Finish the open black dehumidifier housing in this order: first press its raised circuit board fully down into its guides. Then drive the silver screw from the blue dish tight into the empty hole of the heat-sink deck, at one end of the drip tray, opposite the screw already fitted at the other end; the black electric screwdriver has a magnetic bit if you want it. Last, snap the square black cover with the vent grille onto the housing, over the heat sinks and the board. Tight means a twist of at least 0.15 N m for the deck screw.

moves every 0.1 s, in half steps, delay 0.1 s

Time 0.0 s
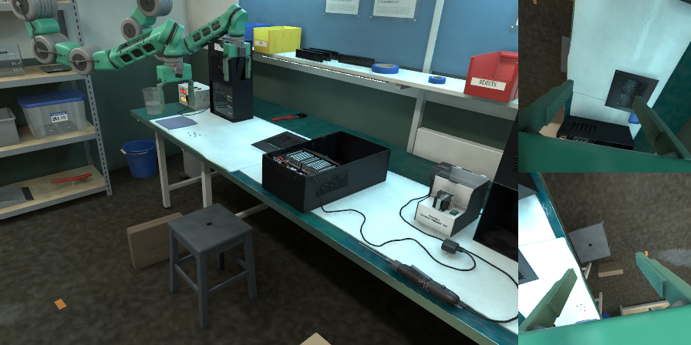C526 R427596582500600500421500439104e341559611 L477587669500600500579500561104e394560697

hold
B500502497
B499506490
B497512480
B496519469
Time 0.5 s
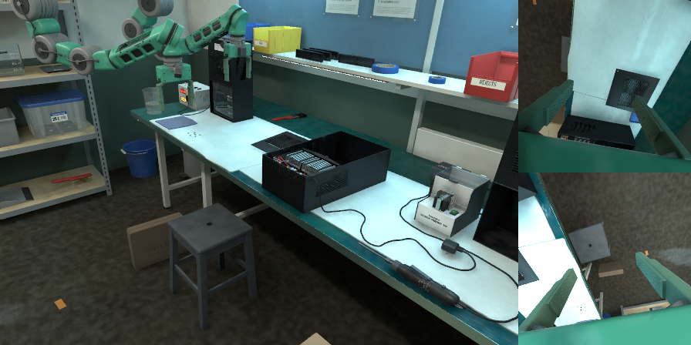C526 R427596582500600499420500440104e341559612 L478587667500600500580500560104e395560697

B496525459
B495531450
B495536442
B494540436
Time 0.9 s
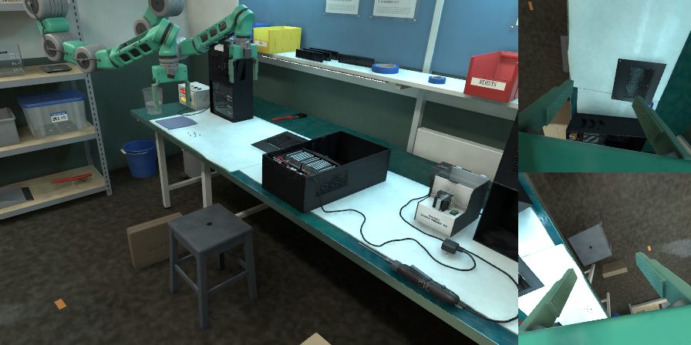C526 R423596580500600500413500451104e342559620 L486587658500600500587500549104e406560698

B494544429
B494546424
B494548420
B494549420
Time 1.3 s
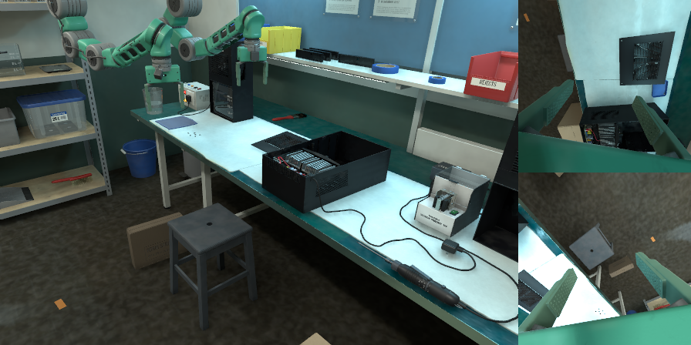C526 R417596577500600500404500471104e347559633 L495587640500600500596500529104e425560696

B493550419
B493550419
B494548422
B494546425
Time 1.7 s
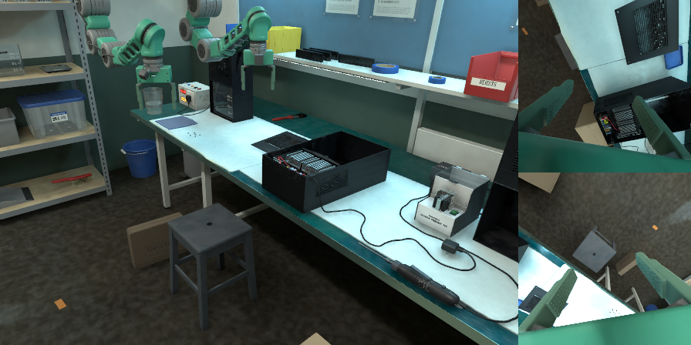C526 R411596576500600500400500492104e355559647 L500587621500600500600500508104e446560689

B494543430
B494539437
B495534444
B496529451
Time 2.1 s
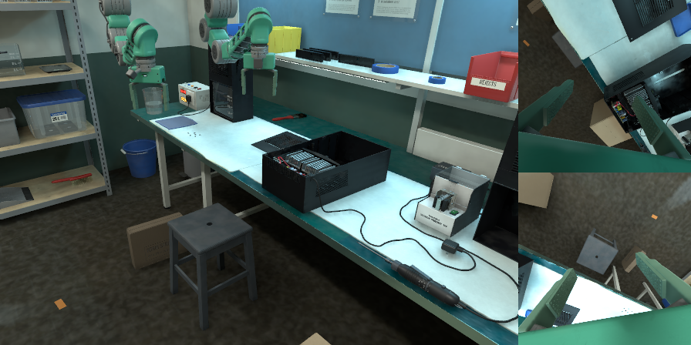C526 R404596576500600500401500515104e365559657 L501587599500600500599500485104e463560679

B496524460
B497518471
B498512481
B499505491
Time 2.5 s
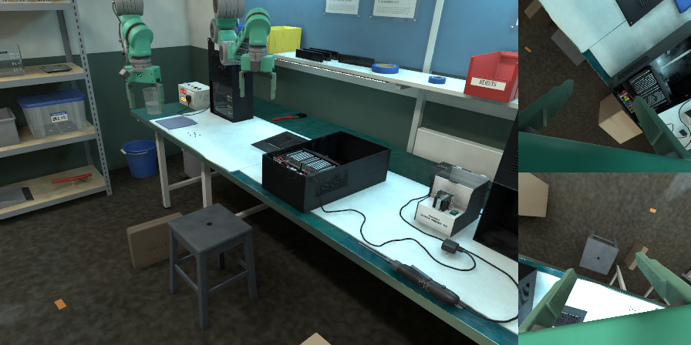C526 R401596576500600500403500526104e371559661 L500587589500600500597500475104e471560672

hold
hold
hold
hold
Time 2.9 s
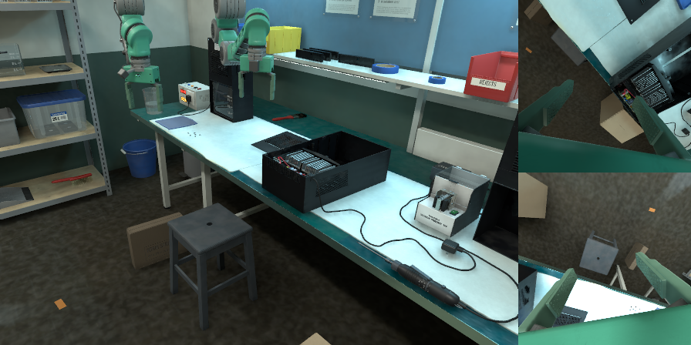C526 R400596576500600500404500526104e372559662 L499587588500600500596500474104e472560671

R500502500 L500502500
R500512500e500512500 L500512500e500512500
R500528500e500528500 L500528500e500528500
R500544500e500542500 L500544500e500544500
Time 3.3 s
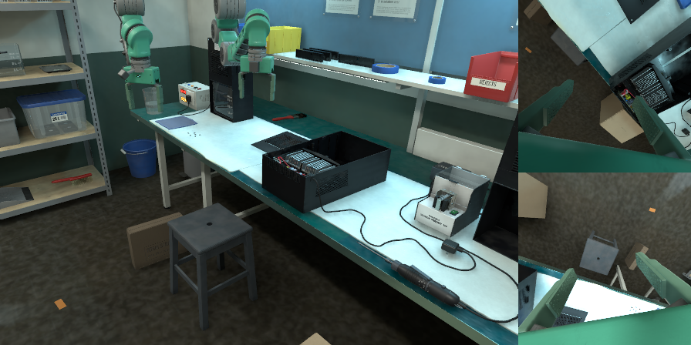C526 R400597576500600500404500526104e372560662 L499589588500600500596500474104e472561671

R500556500e499552501 L500556500e500554500
R500558500e499554501 L500558500e500556500
R500554500e500554500 L500554500e500554500
R500552500e500554500 L500554500e500554500
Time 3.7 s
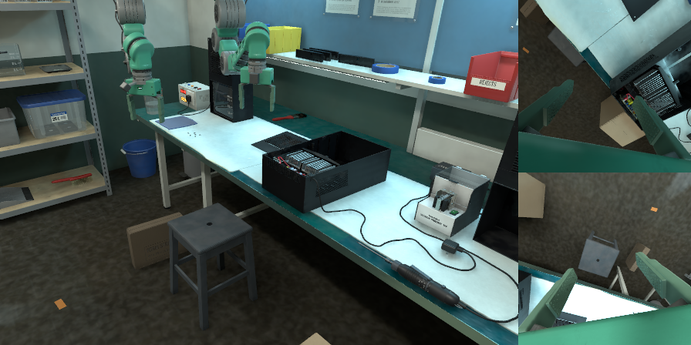C526 R400608576500600500404500526104e372569662 L499599588500600500596500474104e472571671

R500550500e500552500 L500550500e500550500
R500550500e500548500 L500548500e500548500
R500546500e500546500 L500544500e500546500
R500542500e500544500 L500542500e500542500
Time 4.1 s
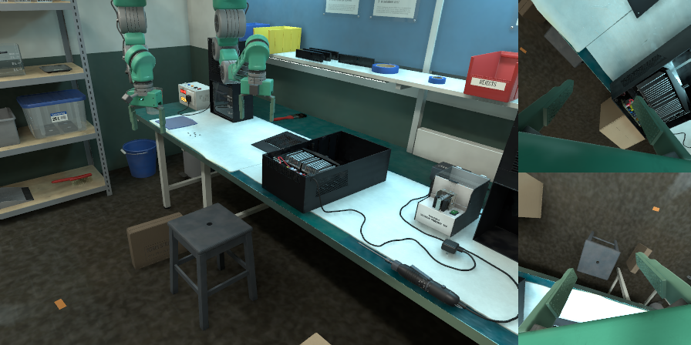C526 R401616576500600500404500526104e372579662 L499608588500600500596500474104e472580671

R500530500e500538497 L500530500e500534497
Re503522497 Le500518500
hold
hold
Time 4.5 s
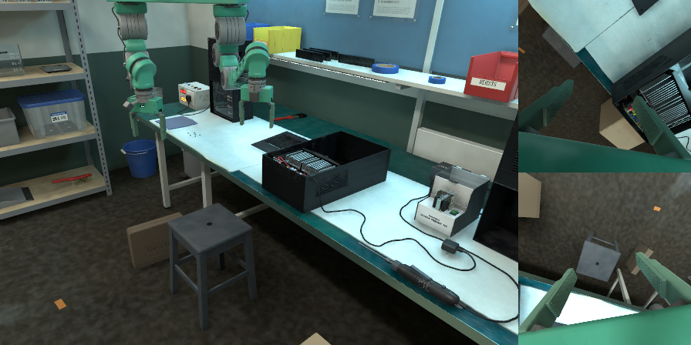C526 R400622576500600500404500526104e372587662 L499614588500600500596500474104e472587671

hold
hold
L501500499500498500460
L507500490500492500460
L515502481497482500460
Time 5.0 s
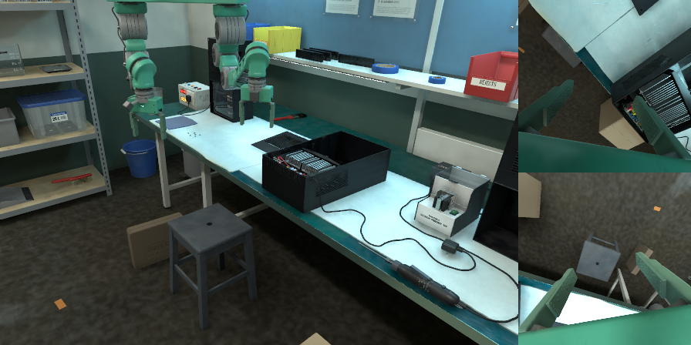C526 R401622576500600500404500526104e372586662 L500614588500600500597500475104e472587671

L524502470496472498500
L530502464496466498460
L533500462496462498460e518508461
L533500459494462500460e516502464
